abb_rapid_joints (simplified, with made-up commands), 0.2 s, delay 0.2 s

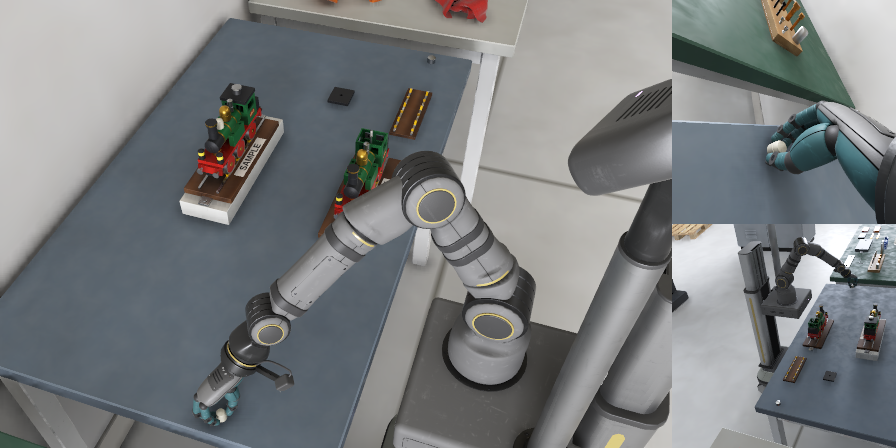R joints 1 25 32 114 -2 10 -18, 453 257 14, 0 0 -100, 70 71 0, 13, tips 13 27 105, 20 52 106, 6 53 106. Torso joints 464. Base. Camera 92 698 1061, 22 -64 -74, -95 -32 -1
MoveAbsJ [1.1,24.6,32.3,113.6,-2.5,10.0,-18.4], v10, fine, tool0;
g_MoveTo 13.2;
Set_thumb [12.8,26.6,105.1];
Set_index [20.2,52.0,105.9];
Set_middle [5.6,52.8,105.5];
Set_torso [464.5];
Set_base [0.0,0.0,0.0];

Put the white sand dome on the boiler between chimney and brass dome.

MoveAbsJ [2.8,22.6,34.1,113.2,-1.5,12.5,-18.7], v40, fine, tool0;
g_MoveTo 0.0;
Set_thumb [13.8,38.3,101.1];
Set_index [19.1,46.9,103.8];
Set_middle [5.0,48.7,103.5];
